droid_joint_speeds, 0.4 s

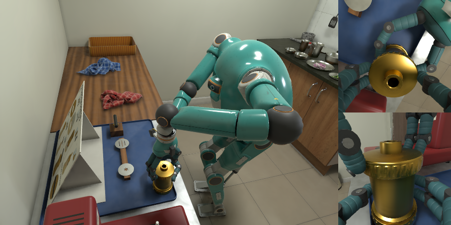R joints 74 -14 -56 49 101 -14 21, 415 426 57, 13 98 -15, 99 -13 1, 57, tips 0 -39 145, 12 34 146, -12 34 146. L joints 74 105 -59 112 -79 77 -118, 413 431 113, -1 0 -100, -83 -56 1, 68, tips 0 42 145, 12 -43 147, -12 -44 147. Torso joints 420. Camera 463 943 737, -8 -80 -59, -100 5 7

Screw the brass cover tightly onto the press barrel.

[0.00, 0.00, 0.01, 0.00, 0.00, 0.00, -0.01, 0.67, 0.000, 0.000, 0.000, 0.000, 0.000, 0.000, 0.000, 0.000, 0.000, -0.08, -0.01, 0.09, -0.03, 0.01, 0.03, -1.93, 0.58, 0.000, 0.000, 0.000, 0.000, 0.000, 0.000, 0.000, 0.000, 0.000, 0.000]
